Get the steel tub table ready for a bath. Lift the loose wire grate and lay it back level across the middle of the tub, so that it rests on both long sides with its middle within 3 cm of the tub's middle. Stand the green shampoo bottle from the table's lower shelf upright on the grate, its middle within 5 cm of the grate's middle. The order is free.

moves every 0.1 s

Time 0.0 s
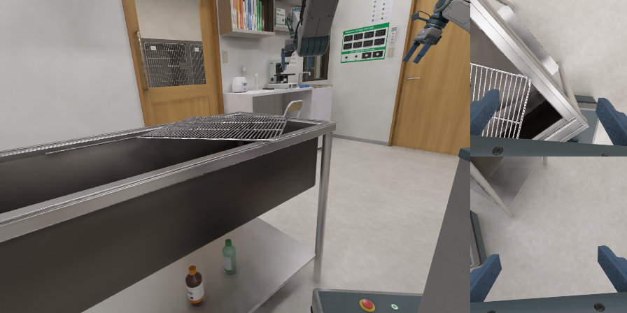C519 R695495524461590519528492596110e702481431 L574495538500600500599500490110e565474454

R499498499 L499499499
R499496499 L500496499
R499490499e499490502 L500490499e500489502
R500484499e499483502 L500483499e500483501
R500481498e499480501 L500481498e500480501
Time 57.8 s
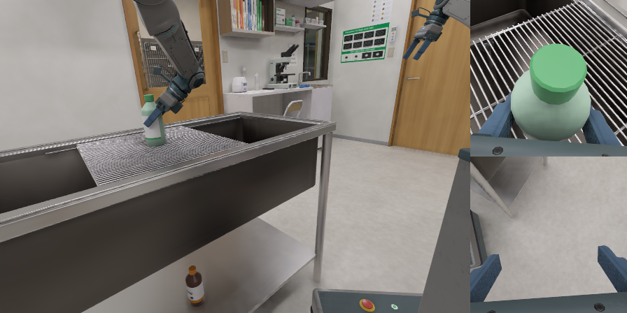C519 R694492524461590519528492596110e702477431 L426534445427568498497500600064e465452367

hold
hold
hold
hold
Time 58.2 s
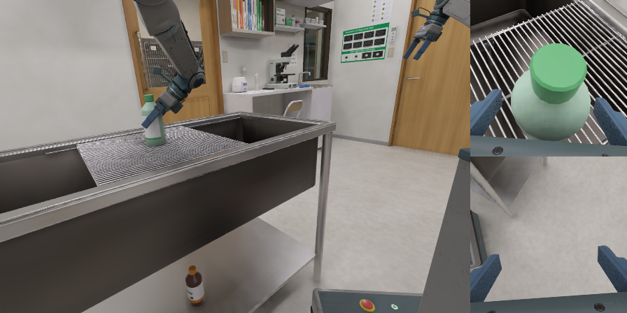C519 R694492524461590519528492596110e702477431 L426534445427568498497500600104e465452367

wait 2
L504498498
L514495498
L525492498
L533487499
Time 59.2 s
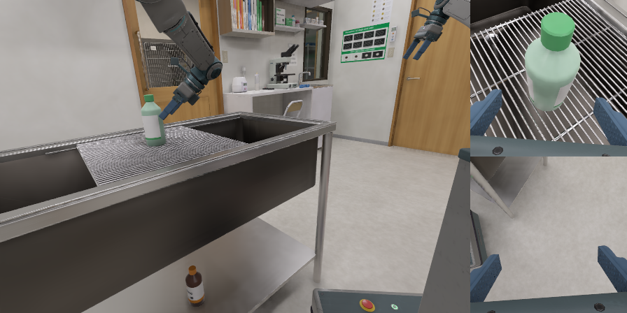C519 R695492524461590519528492596110e702477431 L442527445427568498497500600104e465451366

L546465499
L547464499
L541467500
L527477499
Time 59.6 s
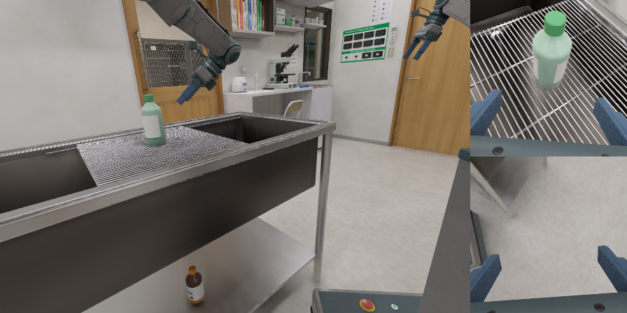C519 R694492524461590519528492596110e702477431 L458516446427568498497500600104e464451367

L513488499
hold
hold
hold
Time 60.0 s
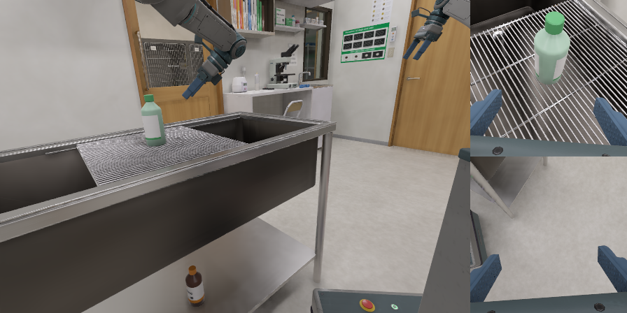C519 R694492524461590519528492596110e702477431 L461513446427568497496500600104e465452368

hold
hold
hold
L501497498
hold
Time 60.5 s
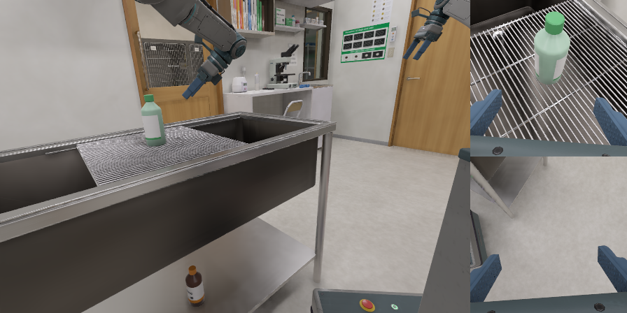C519 R695492524461590519528492596110e702477431 L461513446427568497496500600104e465452368

hold
hold
hold
hold
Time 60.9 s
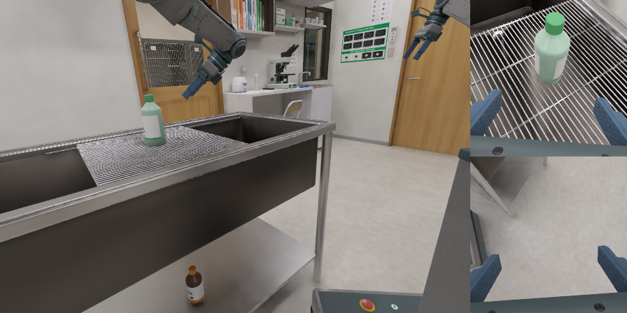C519 R694492524461590519528492596110e702477431 L461513446427568497496500600104e464451368

hold
hold
hold
hold
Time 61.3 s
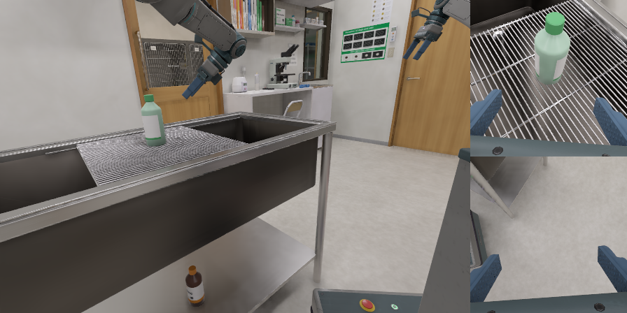C519 R694492524461590519528492596110e702477431 L461513446427568497496500600104e464451368

done
